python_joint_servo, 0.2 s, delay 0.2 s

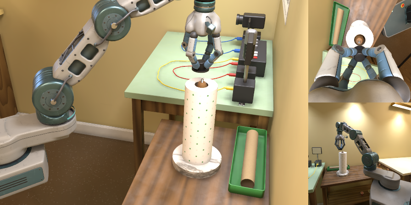R joints 7 9 35 41 -1 105 -125, 654 -148 1133, 0 0 -100, -32 95 0, 26, tips 0 -23 156, 23 0 157, 0 22 157, -23 0 157. Torso joints 582. Base. Camera -3 -954 1592, 45 74 -51, 85 -52 0
arm.servo_j([0.128, 0.160, 0.608, 0.709, -0.009, 1.825, -2.176])
arm.gripper.move(0.026)
arm.move_thumb(0.000, -0.023, 0.156)
arm.move_index(0.023, 0.000, 0.157)
arm.move_middle(0.000, 0.022, 0.157)
arm.move_ring(-0.023, 0.000, 0.157)
torso.move(0.582)
base.move(0.000, 0.000, 0.000)

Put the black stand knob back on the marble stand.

arm.servo_j([0.148, 0.195, 0.562, 0.816, -0.012, 1.765, -2.227])
arm.gripper.move(0.012)
arm.move_thumb(0.000, -0.012, 0.151)
arm.move_index(0.005, 0.000, 0.148)
arm.move_middle(0.000, 0.004, 0.148)
arm.move_ring(-0.004, 0.000, 0.148)
